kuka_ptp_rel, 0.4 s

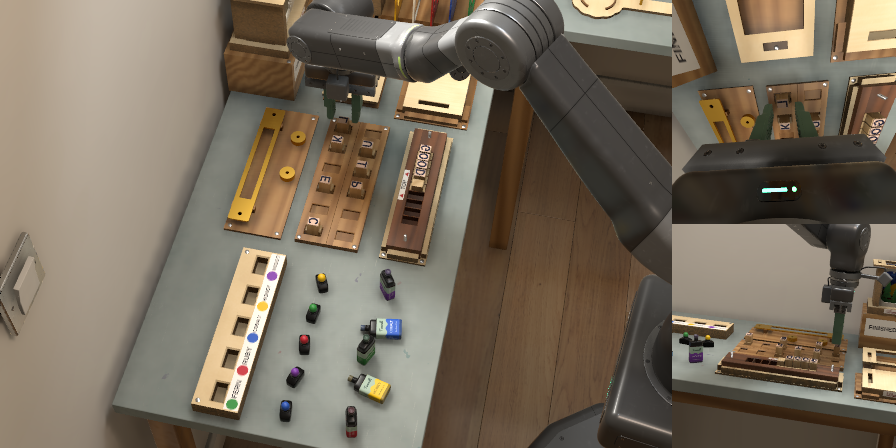R joints 17 65 49 0 66 65, 691 -263 50, 0 0 -100, -99 -14 0, 30. Torso joints 464. Camera 250 849 1432, 22 -53 -82, -93 -36 -2

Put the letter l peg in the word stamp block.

PTP_REL {A1 0.00, A2 1.96, A3 0.03, A4 0.00, A5 -1.99, A6 0.00}
